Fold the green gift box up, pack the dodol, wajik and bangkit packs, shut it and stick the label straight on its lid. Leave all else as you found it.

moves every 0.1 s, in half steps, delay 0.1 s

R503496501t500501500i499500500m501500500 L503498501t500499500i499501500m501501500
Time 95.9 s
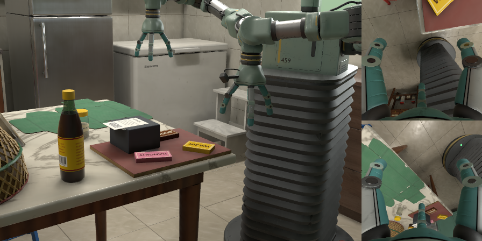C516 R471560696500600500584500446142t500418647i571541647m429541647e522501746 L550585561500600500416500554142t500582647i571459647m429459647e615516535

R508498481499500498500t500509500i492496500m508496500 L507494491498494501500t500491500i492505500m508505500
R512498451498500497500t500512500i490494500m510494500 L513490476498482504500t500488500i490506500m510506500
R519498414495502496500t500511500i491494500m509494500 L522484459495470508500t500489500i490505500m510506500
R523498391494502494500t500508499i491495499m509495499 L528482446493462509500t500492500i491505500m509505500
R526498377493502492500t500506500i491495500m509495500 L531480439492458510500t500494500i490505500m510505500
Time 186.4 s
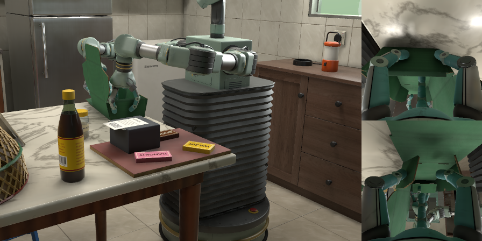C516 R418600701535571439593465512067t500457647i535520647m465520647e419570803 L444603648489598517450510414060t500538647i532481646m466481646e517553614

R538498459 Li501499501m505501501
R514498485t500503500
R491496520497500499500
R475496543496500498500 Li499501500
R470496551493500497500t500495500i504502500m496502500
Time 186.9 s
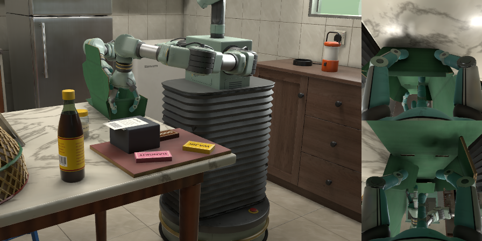C516 R424600696535571439593465512065t500460647i535520647m465520647e418570800 L444603648489598518450510414062t500538647i534480647m466480647e517553614

R470492548490500495500t500485500i512507500m489507500 Lm506502500
R472490547486500492500t500482500i515508500m485508500
R478482541481500488500i512507500m488507500
R484476535476500487500
R488474526476500487500
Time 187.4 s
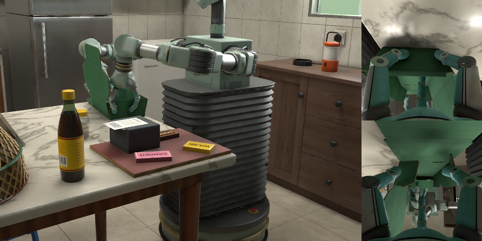C516 R418598707538563433591461515095t500444647i548527647m452528647e421573810 L444603648489598517450510414061t500538647i533481647m466481647e517553614

R492478519478500487500
R498486508
R500492504493500497500
hold
hold
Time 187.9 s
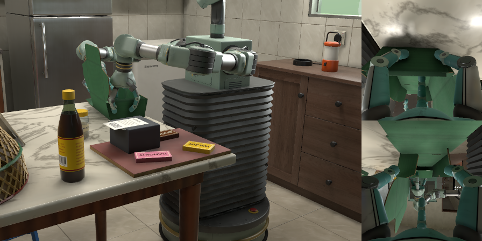C516 R416594711543550425588457521100t500442647i550529647m450529647e424577816 L444603648489598517450510414061t500538647i533481647m467481647e517553614

R503498498 Lm506501500
hold
hold
R503498498
R504498495
Lm507502499
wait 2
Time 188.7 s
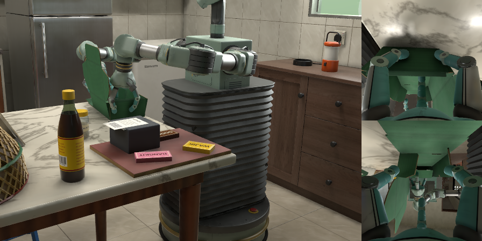C516 R416594710543550425588457521100t500442647i550529647m450529647e424577816 L444604648489598517450510414061t500538647i533481647m467481646e517553614

Rt500499500
Rt500490500i509505500m492505500
Rt500472496i524514496m476514496 Li499500499
Rt500458487i535520489m465520489
Rt500460481i537521482m465520484
Ri525515484m475515484
Li499499500
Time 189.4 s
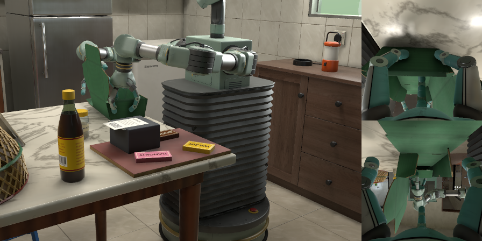C516 R416594710543550425588457521142t500402637i582547639m418547639e424577816 L444604648489598517450510414060t500538647i533481646m467481646e517553614

Rt500492493 Lm507502500
hold
hold
R519496484496502498500
R533496469492504495500
